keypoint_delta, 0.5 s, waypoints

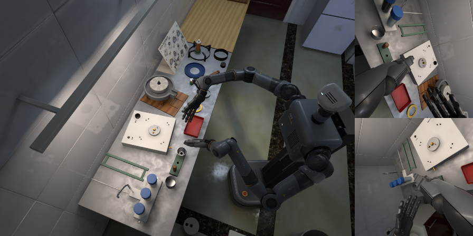R 99 1054 681, -1 -3 -100, -53 85 -2, 28, tips 58 103 74, 33 142 97, 6 153 102, -22 144 97. L 107 1108 599, -21 14 97, 56 -79 24, 28, tips 58 -103 74, 33 -142 96, 6 -153 101, -22 -144 97. Base. Camera 2293, 0 85 53, 100 0 0

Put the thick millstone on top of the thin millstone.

R586605452497518498504511502t500500500i500500500m500500500r500499501 L594607399523565494516553481t500500500i500500501m500499500r500499500 B500500500
